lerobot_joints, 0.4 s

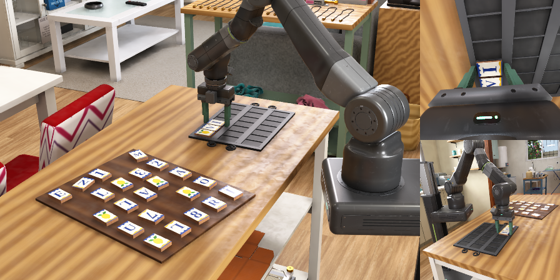R joints 40 59 68 0 53 -108, 477 -442 20, 0 0 -100, -92 38 0, 64. Torso joints 456. Camera 353 1395 834, 7 -90 -43, -100 -7 -2
{"j1.pos": 40.4, "j2.pos": 59.1, "j3.pos": 67.8, "j4.pos": -0.3, "j5.pos": 52.9, "j6.pos": -107.8, "grip.pos": 58, "t1.pos": 456.4}

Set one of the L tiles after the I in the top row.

{"j1.pos": 40.4, "j2.pos": 58.1, "j3.pos": 67.7, "j4.pos": -0.3, "j5.pos": 54.0, "j6.pos": -107.8, "grip.pos": 63, "t1.pos": 456.5}
